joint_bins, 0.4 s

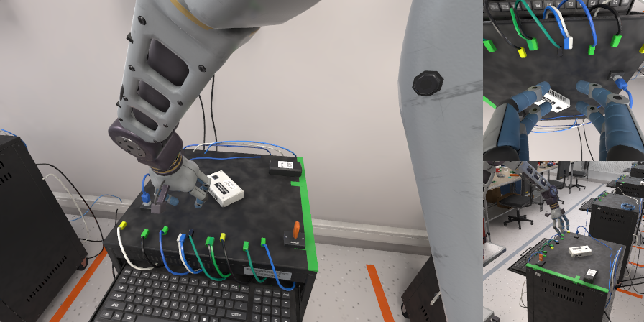R joints -51 22 110 -33 37 -14, 685 390 1061, 42 0 -91, 1 100 1, 40, tips 18 -28 146, 18 28 146, -18 28 146, -18 -28 146. Torso joints 450. Camera 281 202 1441, 83 12 -55, 14 -99 0

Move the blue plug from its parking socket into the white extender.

107 157 81 130 152 139 81 128 128 128 128 128 128 128 128 128 128 128 128 128
